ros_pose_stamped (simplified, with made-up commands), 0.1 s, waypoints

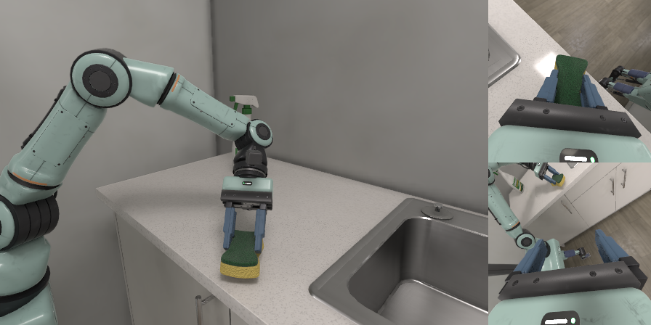R 310 -56 1165, -13 77 -62, 92 -14 -36, 94. L 247 485 959, 49 -51 -71, -72 -69 0, 44. Camera 600 220 1255, -76 58 -31, 61 79 -1
right_pose: {position: {x: 0.3100, y: -0.0564, z: 1.1650}, orientation: {x: -0.730, y: -0.528, z: -0.195, w: 0.388}}
right_gripper: {position: 0.0940}
left_pose: {position: {x: 0.2471, y: 0.4850, z: 0.9591}, orientation: {x: 0.850, y: -0.364, z: 0.351, w: 0.150}}
left_gripper: {position: 0.0441}

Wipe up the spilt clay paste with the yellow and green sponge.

left_pose: {position: {x: 0.2589, y: 0.4851, z: 0.9522}, orientation: {x: 0.829, y: -0.408, z: 0.344, w: 0.168}}
left_gripper: {position: 0.0437}
